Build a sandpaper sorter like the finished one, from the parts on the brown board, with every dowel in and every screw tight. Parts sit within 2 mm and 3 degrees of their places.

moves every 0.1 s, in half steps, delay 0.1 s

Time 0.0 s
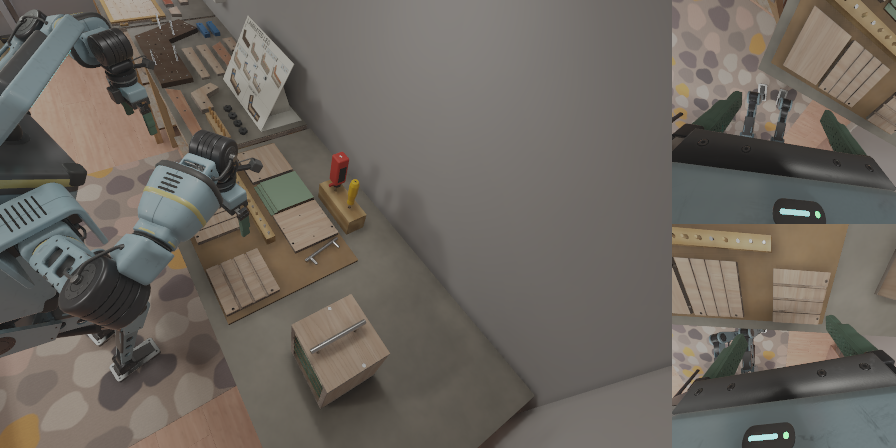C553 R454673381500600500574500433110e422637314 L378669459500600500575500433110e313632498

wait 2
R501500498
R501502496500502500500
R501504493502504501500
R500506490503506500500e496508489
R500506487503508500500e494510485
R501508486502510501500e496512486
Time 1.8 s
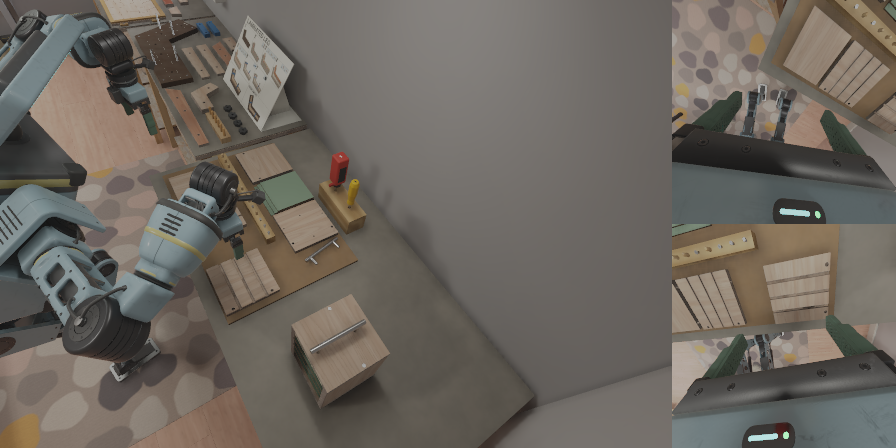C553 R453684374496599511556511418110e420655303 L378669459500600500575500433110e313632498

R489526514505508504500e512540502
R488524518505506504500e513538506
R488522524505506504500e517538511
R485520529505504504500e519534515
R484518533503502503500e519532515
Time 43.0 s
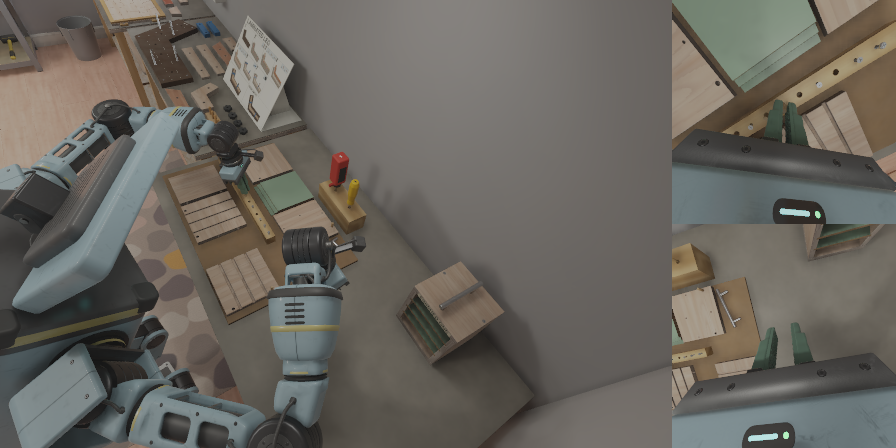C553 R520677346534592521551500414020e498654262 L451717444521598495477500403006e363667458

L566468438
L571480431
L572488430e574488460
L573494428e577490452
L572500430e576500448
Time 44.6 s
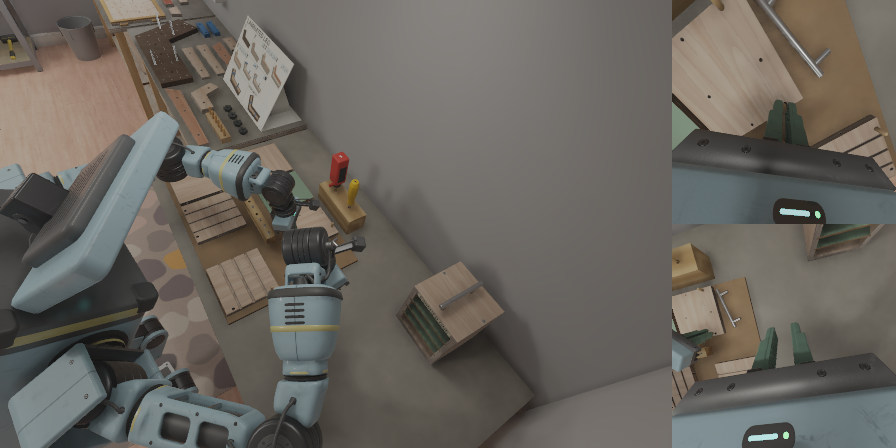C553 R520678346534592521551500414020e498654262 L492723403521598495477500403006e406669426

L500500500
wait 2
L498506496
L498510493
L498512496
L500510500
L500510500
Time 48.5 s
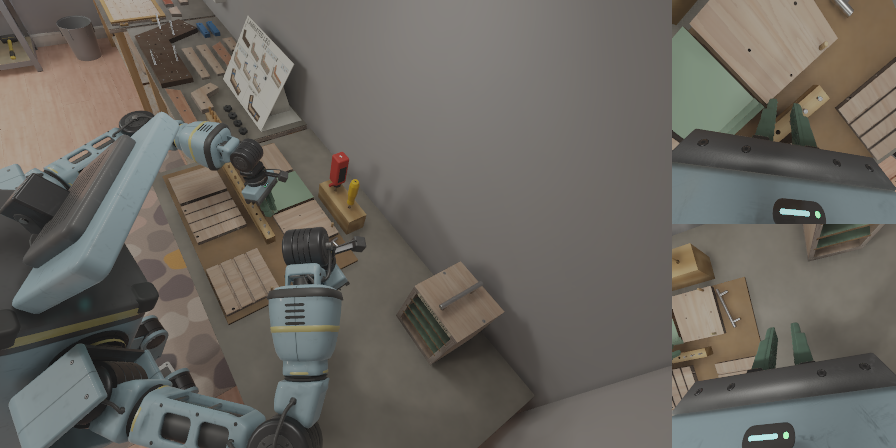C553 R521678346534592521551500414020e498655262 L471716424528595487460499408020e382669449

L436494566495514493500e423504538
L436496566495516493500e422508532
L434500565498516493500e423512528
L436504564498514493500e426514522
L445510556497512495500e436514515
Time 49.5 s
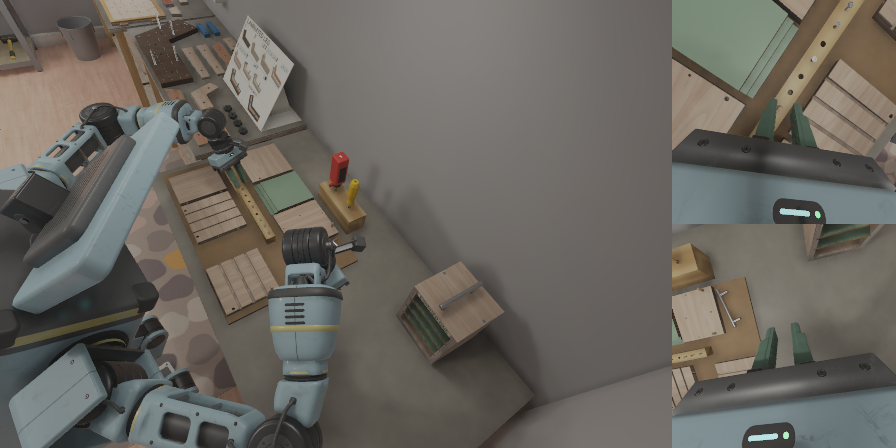C553 R521678346534592521551500414020e498655262 L445718452533591475441499419020e349674462

hold
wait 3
L502514501
L505526504
L502528504
L502522501
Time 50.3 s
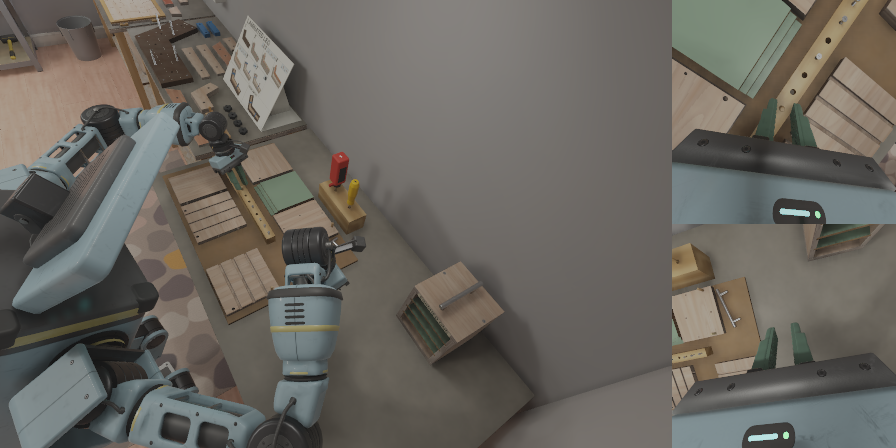C553 R521678346534592521551500414020e498655262 L445722452533591475441499419020e350676461

L500512500
L500504500
hold
L500500500502500501480
hold
hold
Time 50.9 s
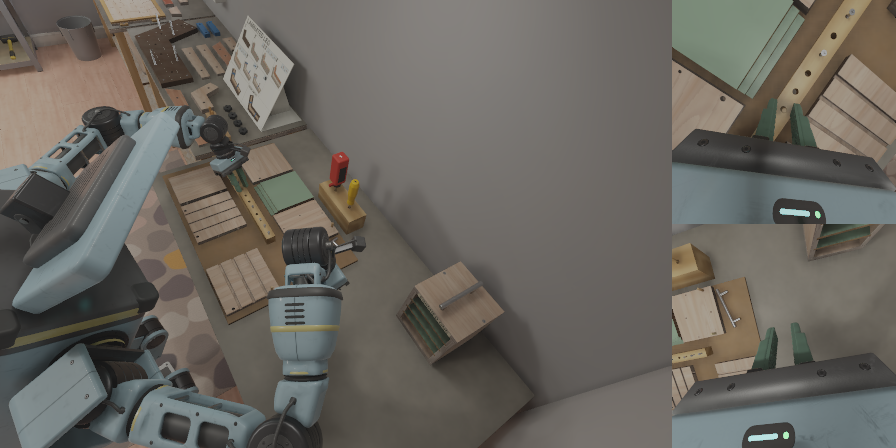C553 R520678346534592521551500414020e498655262 L445724452533591476441499419018e350677461

hold
L500488500
L500468500
L502462478
L507472441e506484499
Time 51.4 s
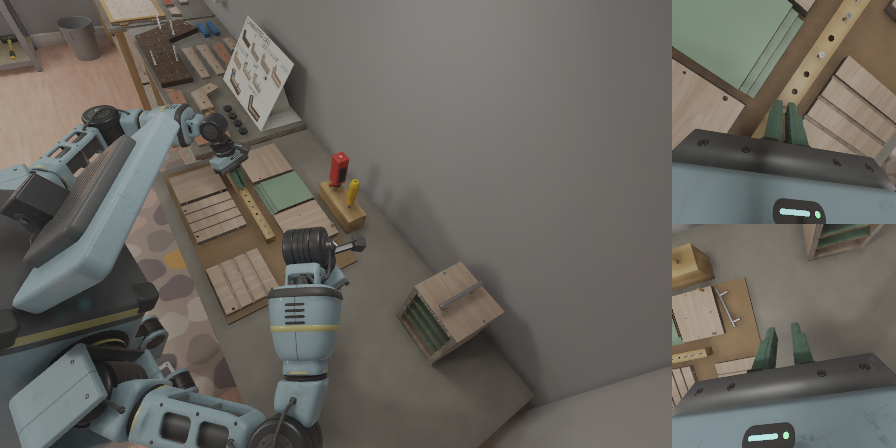C553 R521678346534592521551500414020e498655262 L445721452533591476441500419006e350676461

L510486415e508486499
L511494404e518492497
L511500401e525496495
L511500401e528496494
L511502401e535496492
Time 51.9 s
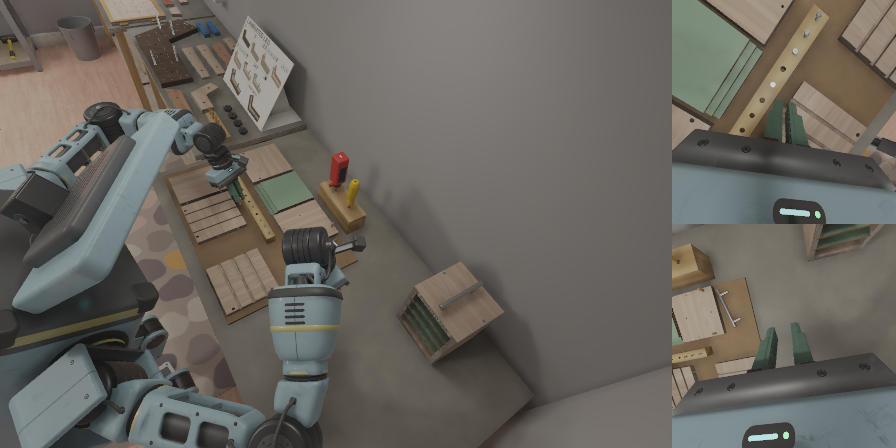C553 R520677346534591521551500414020e498654262 L448717431533591476442500419006e354672461

L511500401e539494490
L511498401e547496487
L511502401e552496483
L511502401e556490478
L511502401
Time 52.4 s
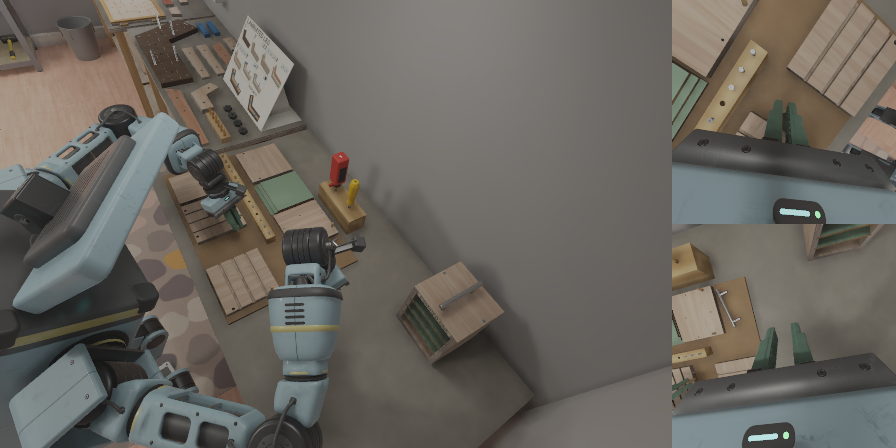C553 R520678346534592521551500414020e498655262 L450717401533591476442500419006e370670456

L511502401
L511504401
L511504401500500497500
L511506401e566492453
L511506401
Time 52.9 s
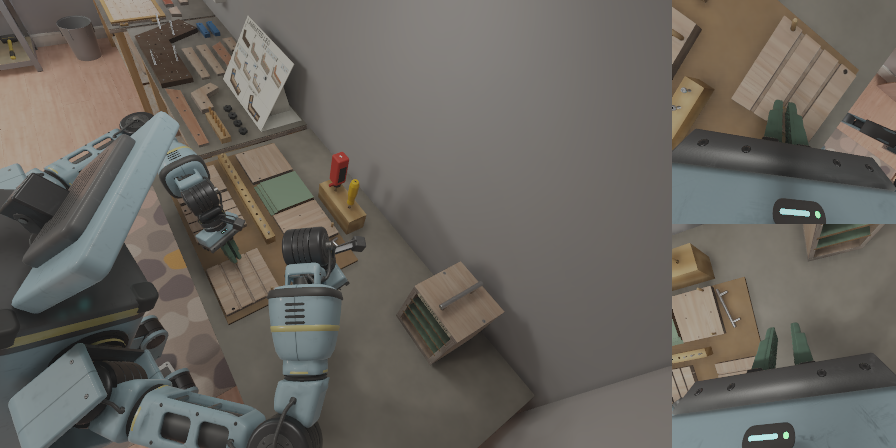C553 R521678346534592521551500414020e498654262 L453718376533591476442500419006e384670448

L511504401
L510510408
L509516419
L505518443
L504512470
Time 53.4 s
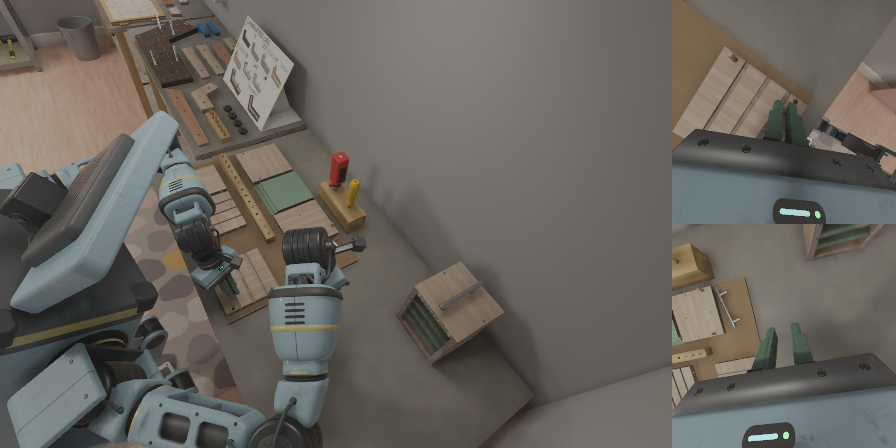C553 R521678346534592521551500414020e498654262 L456721349533591476442500419006e403670430

L502504488
L501500496
hold
L500500500
hold
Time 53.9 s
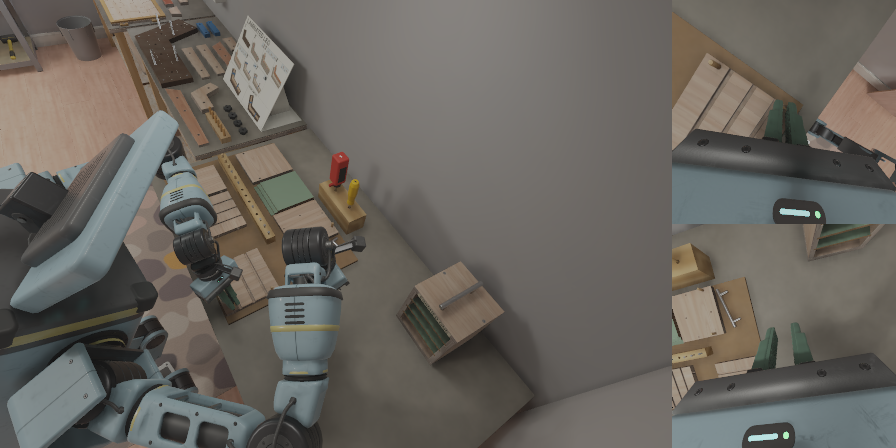C553 R520678346534592521551500414020e498654262 L456722346534591476442500419006e404671429

hold
L496506499e501492498
L494510498e501498498
L496510499
L497510500
L500510500
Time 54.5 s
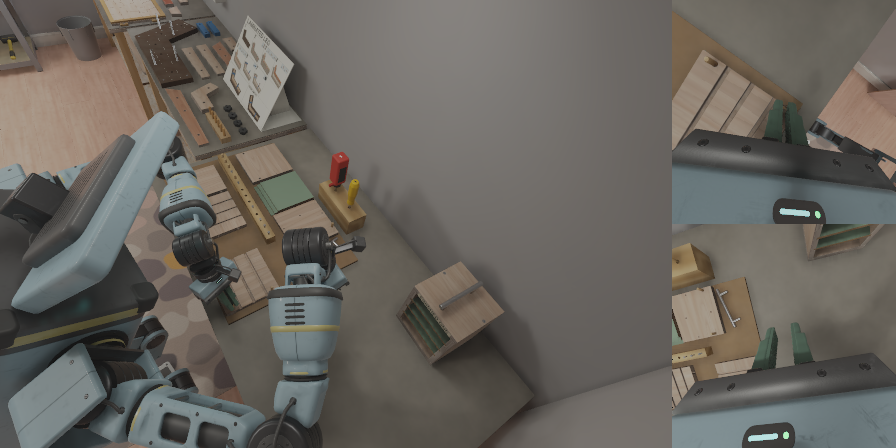C553 R520677346534592521551500414020e498654262 L455724346534591476441500419006e403671429

L500510500
hold
hold
hold
L500510500
L500514500
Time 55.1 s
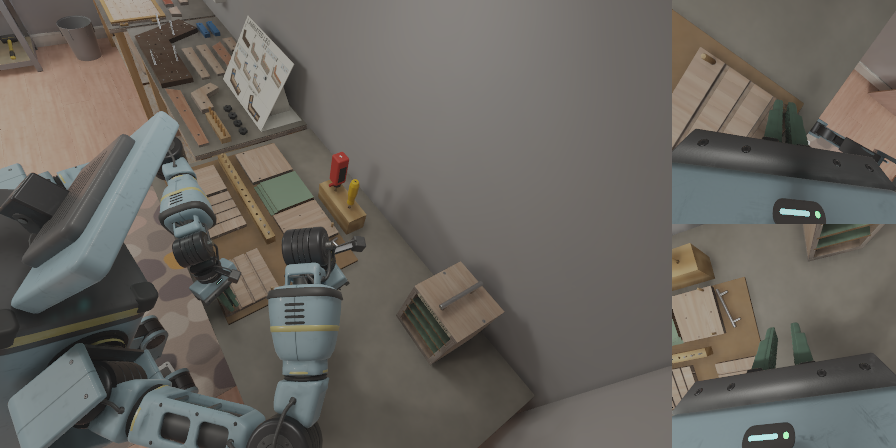C553 R520678346534592521551500414020e498654262 L455725346534591476442500419006e403672429

L500518500
L500522500
L500524500
L500526500
L500530500
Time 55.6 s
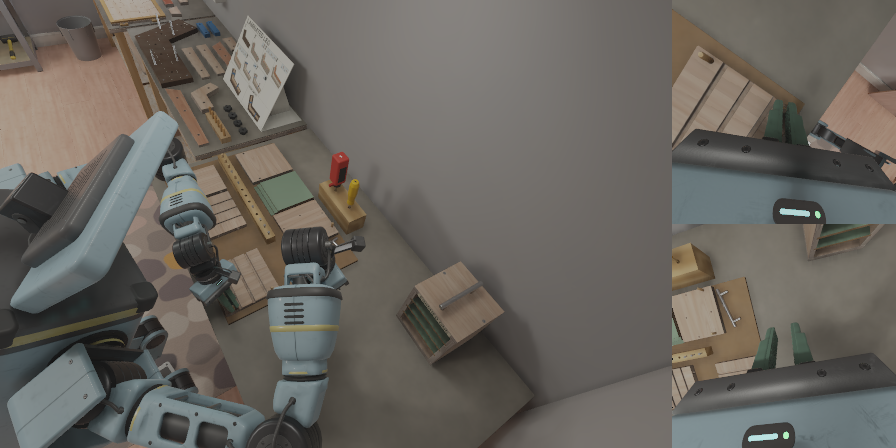C553 R520677346534591521551500414020e498654262 L455726346535590475442500419007e403673430

L499532502
hold
hold
hold
L499512502
L499504502502500504514
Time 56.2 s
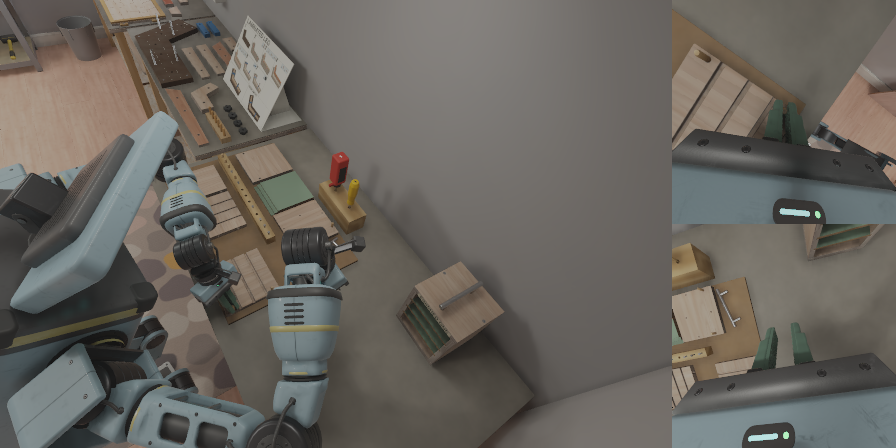C553 R520678346534592521551500414020e498654262 L455728346535590475441500419006e403674430

L499502502
hold
L498500499
L498496499
L500482500
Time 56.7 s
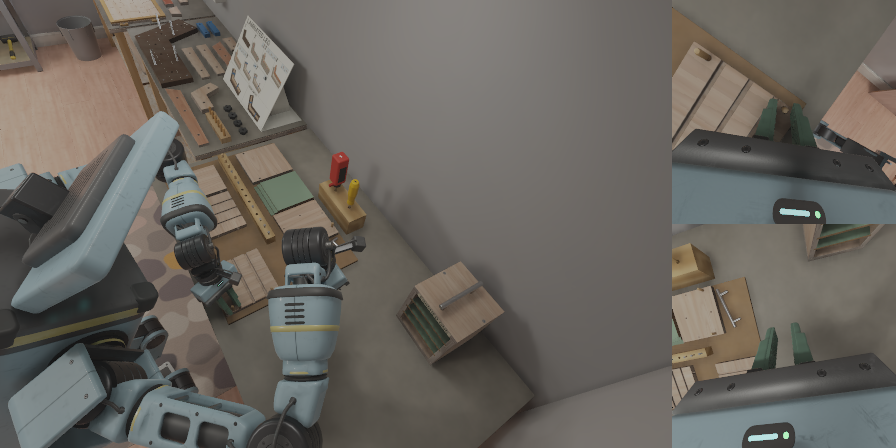C553 R520677346534592521551500414020e498654262 L455728346533591476441500419020e403674430

L499470507500498500500
L493474543501488506500e480476525
L487486582501478508500e459480547
L485494601500472510500e448488555
L484494603500472513500
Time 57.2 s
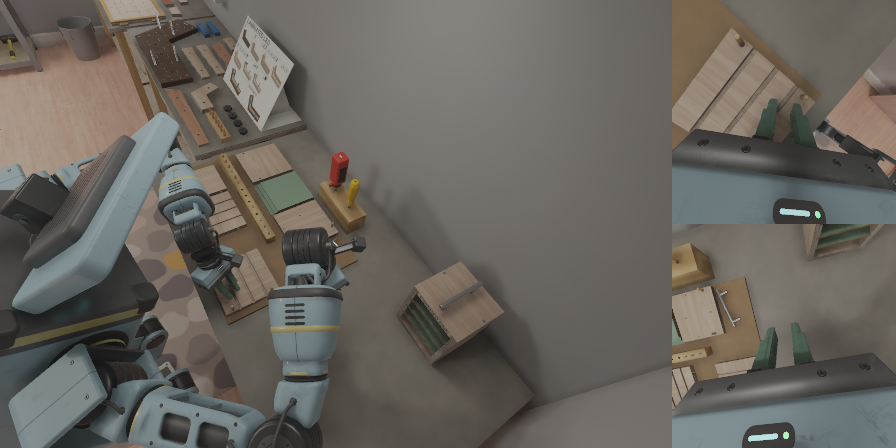C553 R521678346534592521551500414020e498655262 L453723358532592480451498413020e399670435

L485494601500472513500
L484494603501472511500
L482494601501472511500
L482494601501472511500
L485494601501472511500e445490533
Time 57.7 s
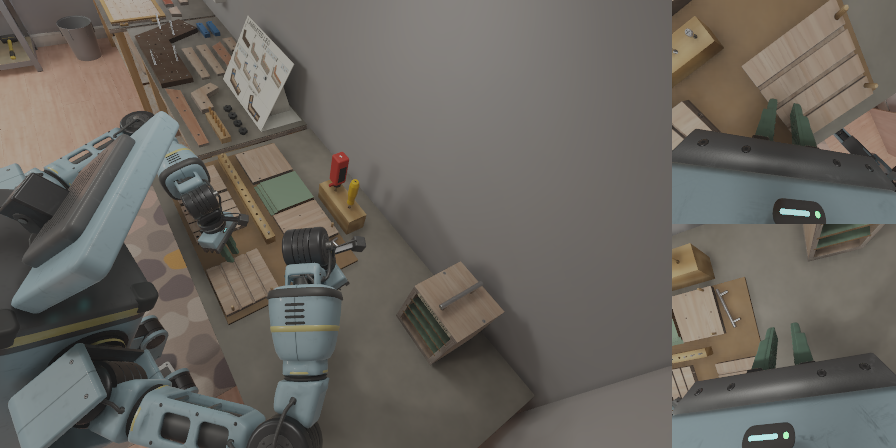C553 R520678346534592521551500414020e498654262 L448721388526596488479494402020e380668450

L485496601501472511500e445488530
L484494600501472511500e450488524
L482494601501472511500
L482494601501472511500
L482494601501472511500
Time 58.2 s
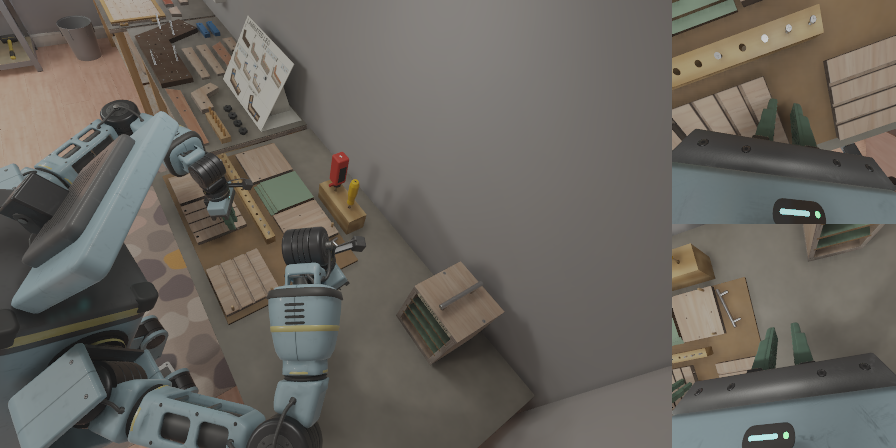C553 R520677346534591521551500414020e498654262 L444720413519598494503493400020e369666456

L484494600501472511500
L484494600500472510500
L484494600500472510500e474490507
L482494599501472511500
L482492599501472511500
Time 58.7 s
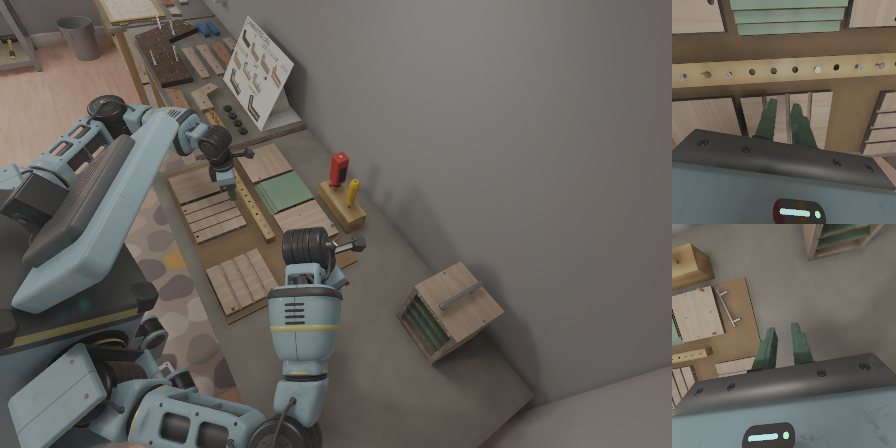C553 R520678346534592521551500414020e498654262 L440718441510600497530495405020e360666459

L483494597501472511500
L485504585501476511500
L487514570501480508500
L493514543502486504500
L496508520503492503500
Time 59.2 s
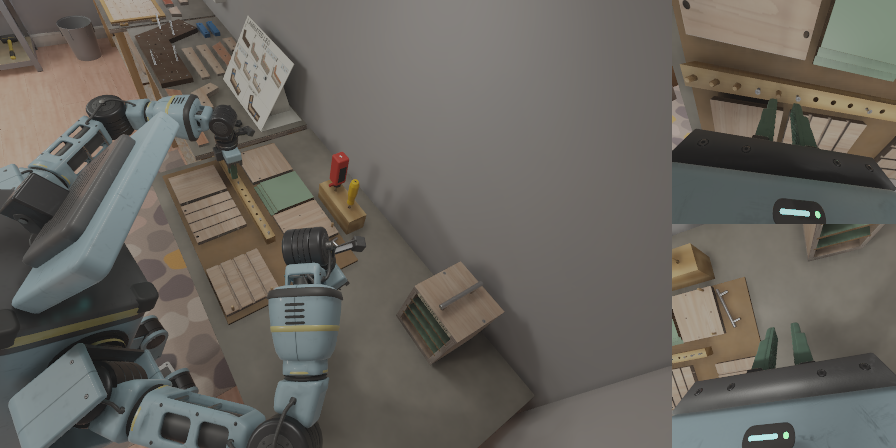C553 R521678346534592521551500414020e498654262 L436719464501600499552499414020e358666459

L499502507502498501500
hold
hold
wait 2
L504512501
L507524503e504502498
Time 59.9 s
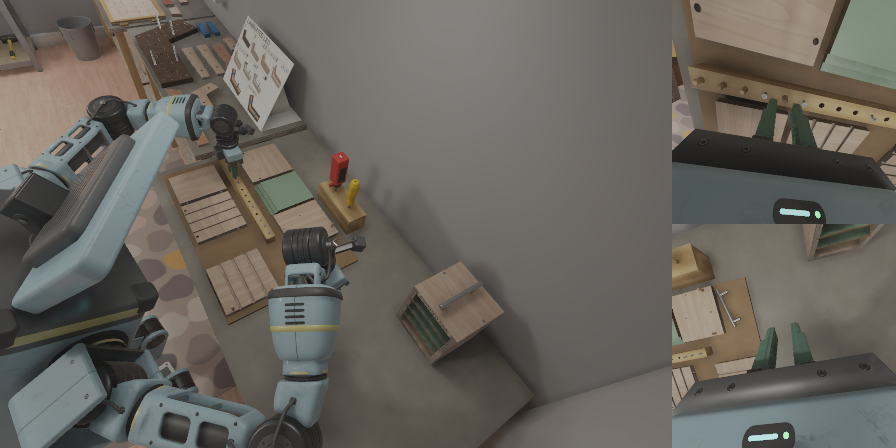C553 R520678346534592521551500414020e498654262 L436719465500600499552499415020e359666459

L506528502
L503520500
L500512500
L500504500
hold
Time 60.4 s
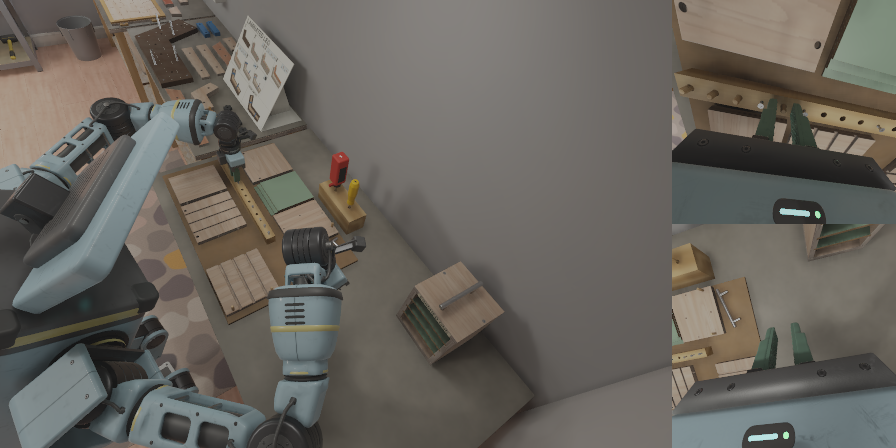C553 R520677346534592521551500414020e498655262 L437725466500600500552500415020e360668459

L500500500501500498480
hold
L500500500500500500500
hold
L500496500
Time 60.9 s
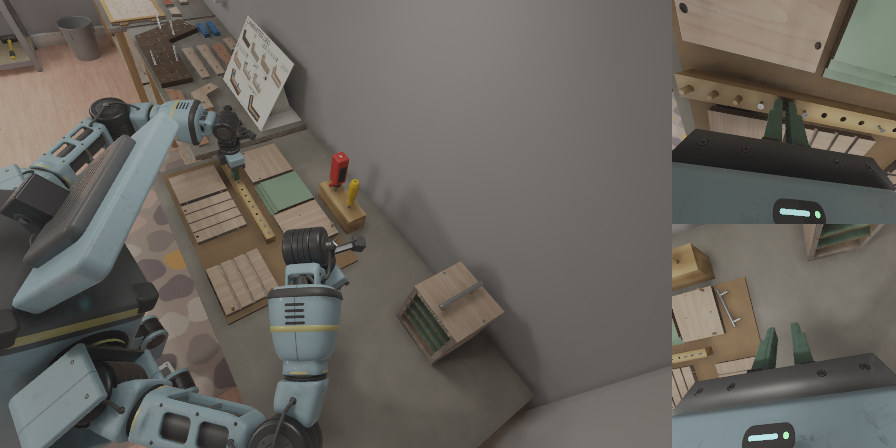C553 R520678346534592521551500414020e498655262 L437725465501600500552500415006e360668459

L498478499
L498462493
L489468463
L478484428
L473494409
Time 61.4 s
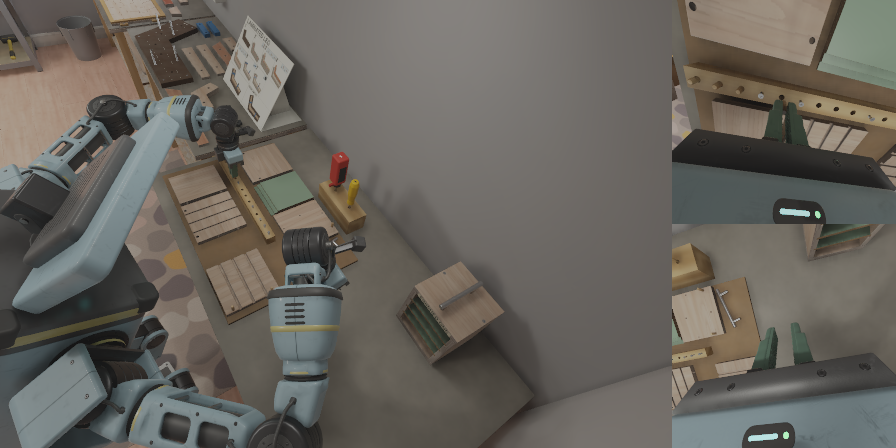C553 R521678346534592521551500414020e498655262 L436719462501600500552500415006e358666459

L470500404e482492503
L470504401e489490501
L470506401
L470506401
L471506402
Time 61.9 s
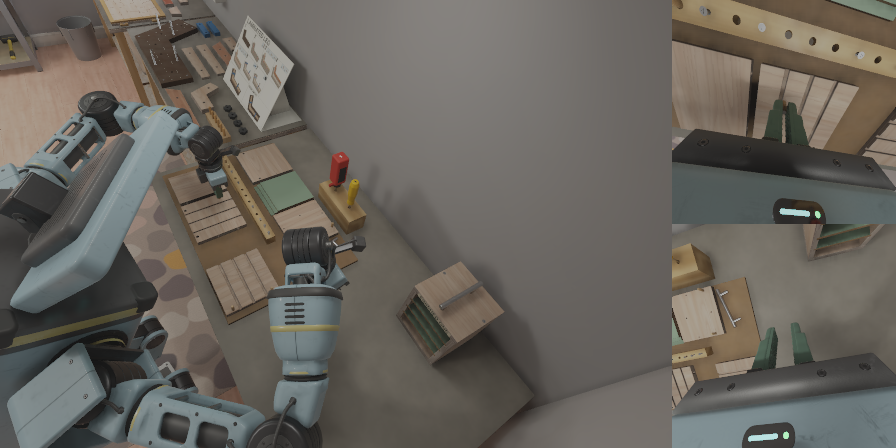C553 R521677346534591521551500414020e498654262 L428719436501600501552500415006e354664460

L471504402e515494497
L471506405e522492495
L474512415e530498491
L478518428e529504493
L485514455
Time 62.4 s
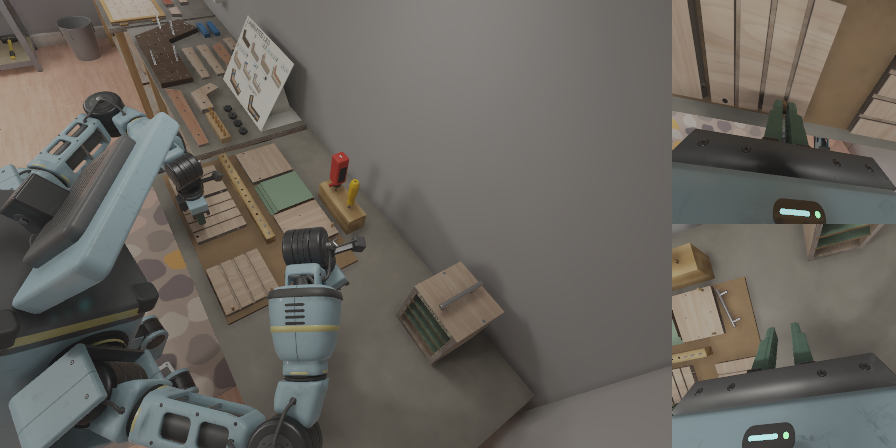C553 R520678346534592521551500414020e498655262 L420721411501600501552500415006e359663459

L495508478
L499502492
hold
hold
hold
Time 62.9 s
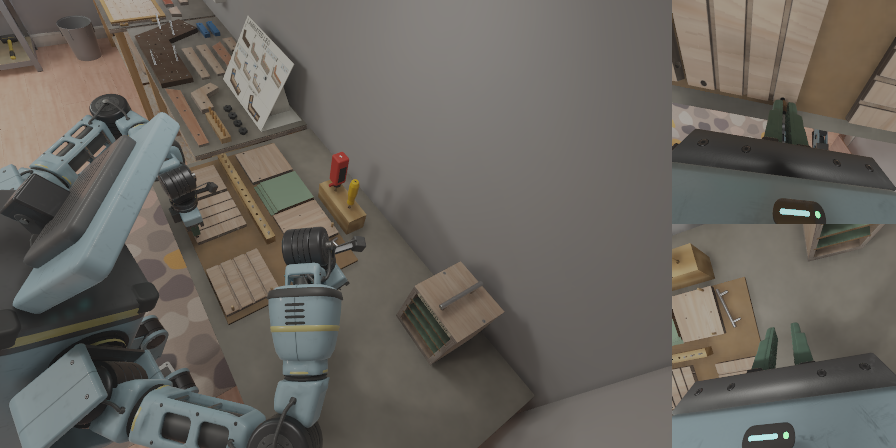C553 R520678346534592521551500414020e498655262 L418723404500600500552500415006e362664458

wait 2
L499506502
L497512503
L497512503
L499510502
L500510500
L500508500
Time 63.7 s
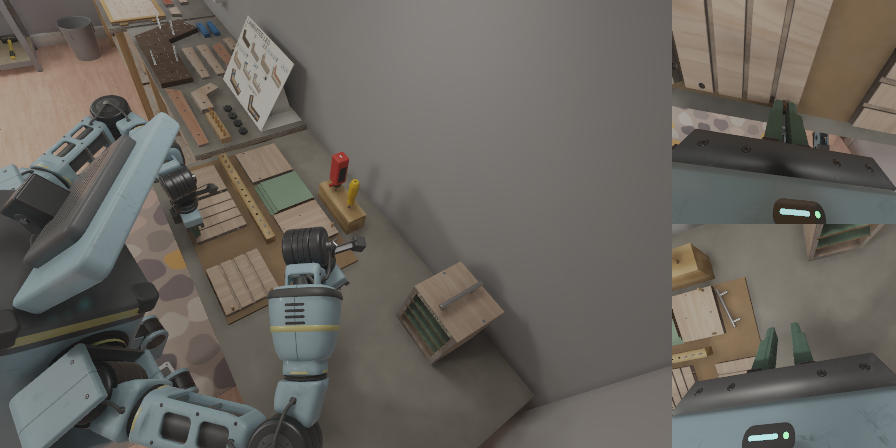C553 R520678346534592521551500414020e498655262 L418725405500600500552500415006e362665458

L502506501
hold
hold
L500510500
L500514500
L500518500
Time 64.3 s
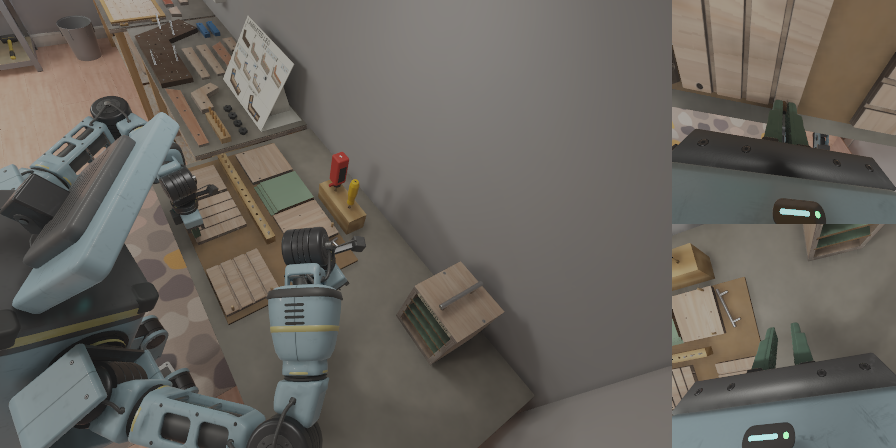C553 R520677346534592521551500414020e498655262 L418726405501600500552500415006e362666458

L500520500
L500524500
L500526500
L500528500
L500528500
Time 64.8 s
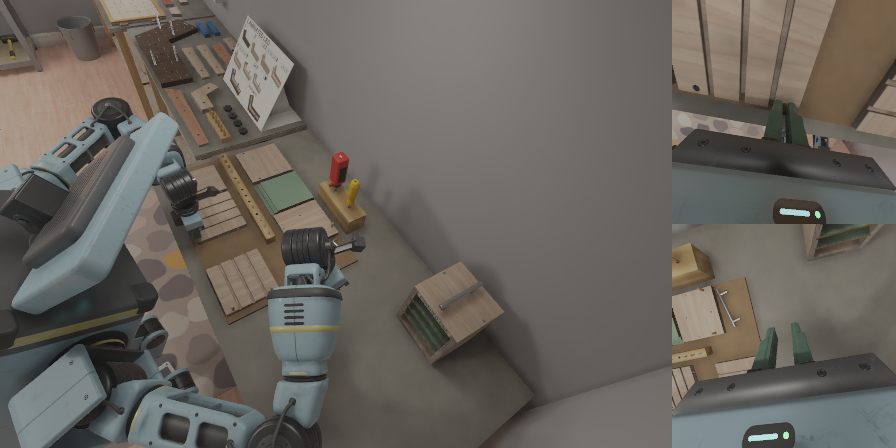C553 R520677346534591521551500414020e498655262 L418728405501600500552500415007e362667459

L500524500
hold
hold
L500510500
L500502500499500502514
R502500501 L500500500
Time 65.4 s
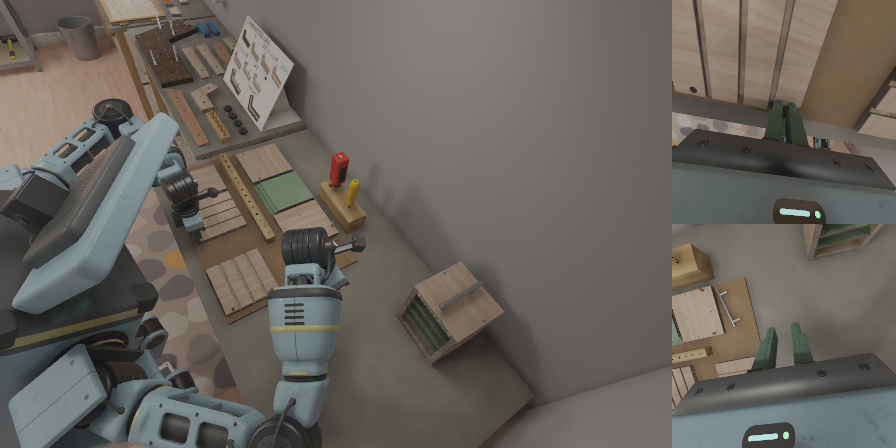C553 R520678346534592521551500414020e498655262 L418729405501600500552500415006e362668459

L500500500500500500500
hold
L500498500
L500484500
L500464503e496474499
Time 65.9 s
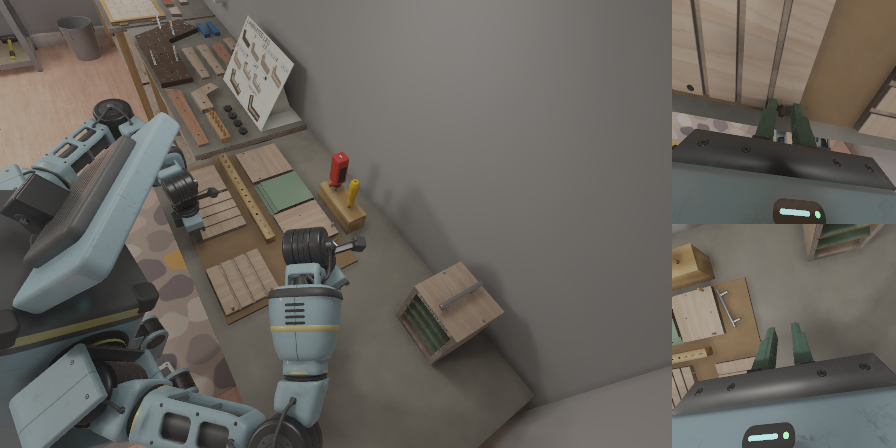C553 R521677346534592521551500414020e498655262 L418729405500600500552500415020e362668459

L502442520
L506434543
L511456573
L514484597
L514500607
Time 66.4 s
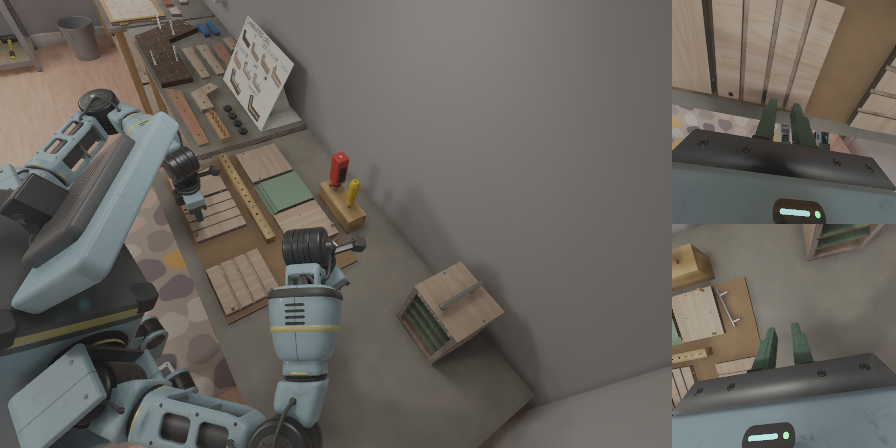C553 R521678346534592521551500414020e498654262 L419716416501600500552500415020e356662460

L514502609e467504506
L516502608
L517500609
L514502609
L514500609
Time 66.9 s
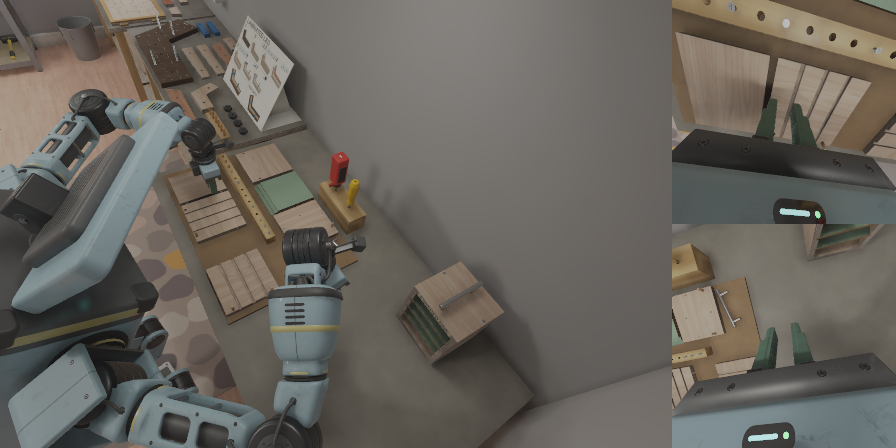C553 R521678346534592521551500414020e498654262 L424716446500600499552499415020e348664461

L516500608
L517502603e520498498
L515510592
L512516577
L508514548
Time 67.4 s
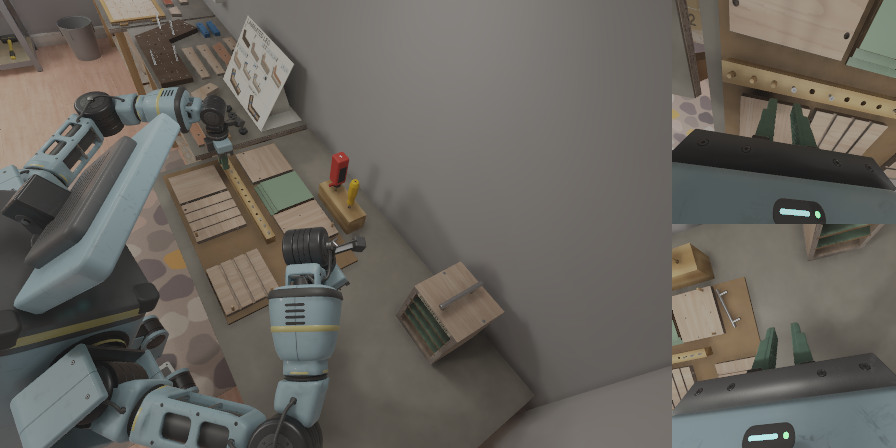C553 R521678346534592521551500414020e498655262 L428718474500600499552499415020e351665461

L505508522
L502502507
hold
hold
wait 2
L503514500
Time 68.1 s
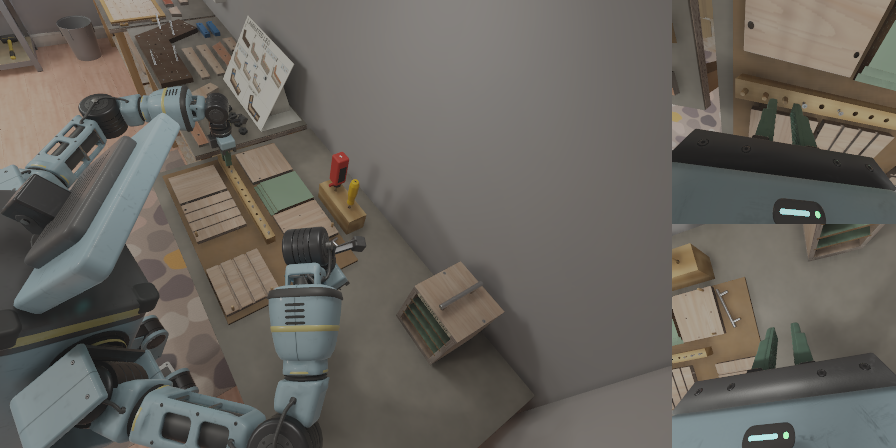C553 R521678346534592521551500414020e498655262 L429719478500600500552500415020e353666461

L504526498501500498500
L504528498
L501520498
L500512500
hold
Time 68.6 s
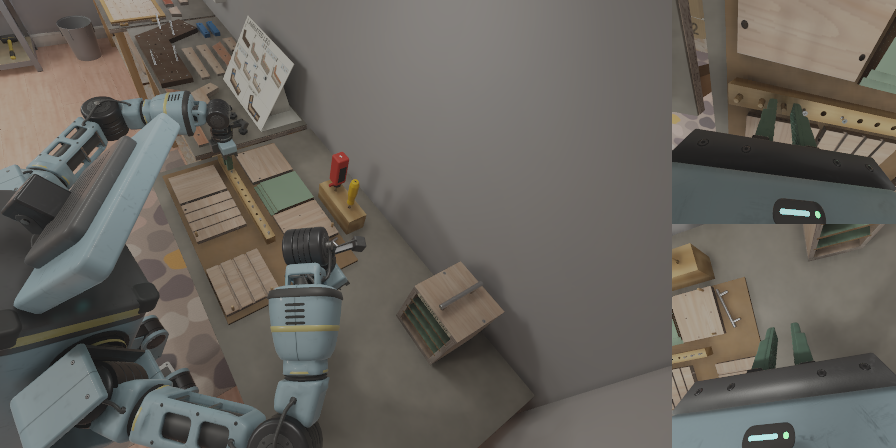C553 R521678346534592521551500414020e498655262 L429725478501600500552500415020e353669461

hold
L500500500500500500480
hold
hold
hold
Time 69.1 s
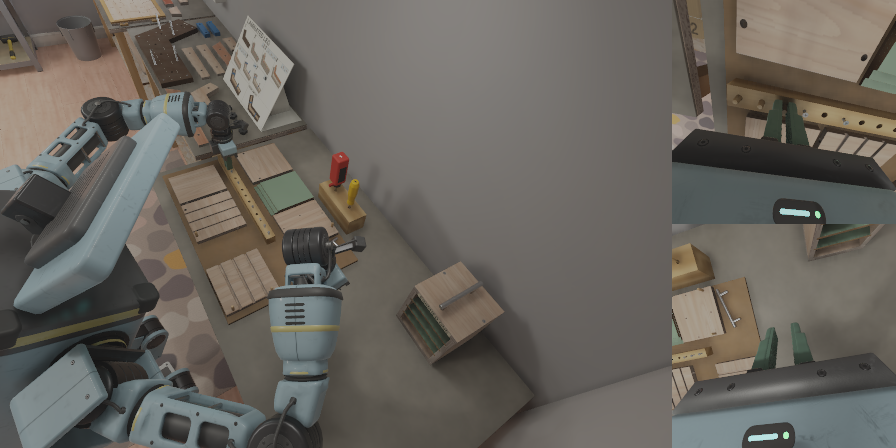C553 R521678346534592521551500414020e498655262 L429725478501600500552500415007e353669461

L500496500
L500478500
L507462498
L536468491e539478490
L569486484
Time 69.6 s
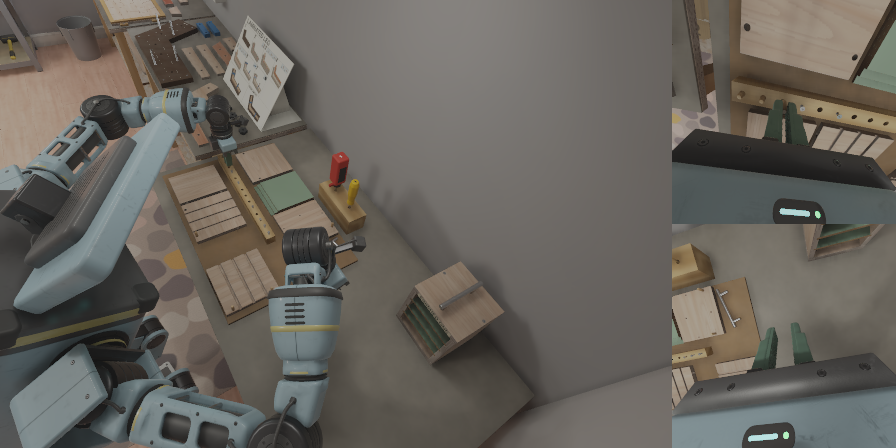C553 R520677346534592521551500414020e498655262 L430720478501600500552500415006e353667461

L589502479
L592512479
L582516481
L567520484
L543518488
